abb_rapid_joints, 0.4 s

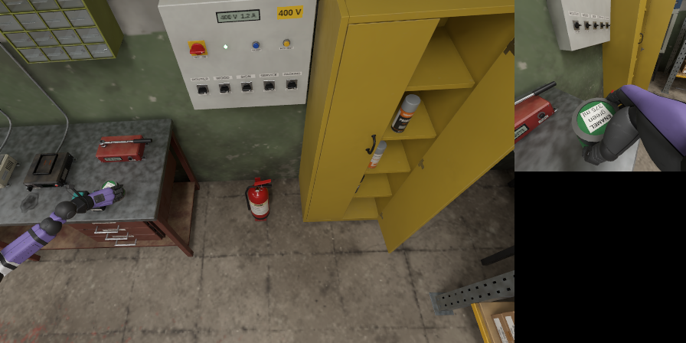R joints 43 -30 125 -6 -42 55, 300 -198 1025, 63 13 -76, 21 -98 1, 74, tips 14 4 123, 21 94 122, 4 91 123, -12 89 119, -28 90 104. Torso joints 477. Base. Camera -378 -943 2236, 51 3 -86, -4 -100 -6
MoveAbsJ [43.1,-29.7,125.0,-6.1,-42.5,54.6], vmax, fine, tool0;
g_MoveTo 73.7;
Set_thumb [13.6,3.8,123.1];
Set_index [20.9,94.2,121.5];
Set_middle [3.9,90.7,122.8];
Set_ring [-12.3,89.5,119.3];
Set_little [-27.8,89.9,103.9];
Set_torso [476.8];
Set_base [0.0,0.0,0.0];

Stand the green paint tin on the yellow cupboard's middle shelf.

MoveAbsJ [43.4,-29.7,125.2,-6.4,-42.7,54.7], vmax, fine, tool0;
g_MoveTo 58.6;
Set_thumb [17.7,50.6,111.2];
Set_index [20.8,78.2,123.5];
Set_middle [4.9,69.6,119.9];
Set_ring [-12.3,89.3,119.3];
Set_base [-3.8,-96.4,-0.2];
